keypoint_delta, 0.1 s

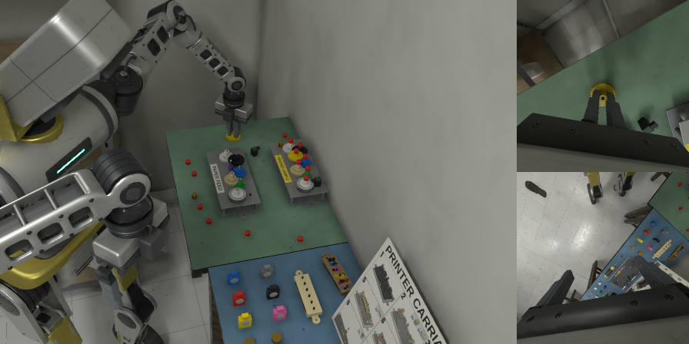R -152 692 470, 0 100 0, 47 0 88, 110. L -28 1109 1300, 0 100 0, 90 0 -43, 13. Base. Camera 1129, 3 70 71, 100 -5 0

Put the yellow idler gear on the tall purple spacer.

L500484499497500502505500498 B500500500
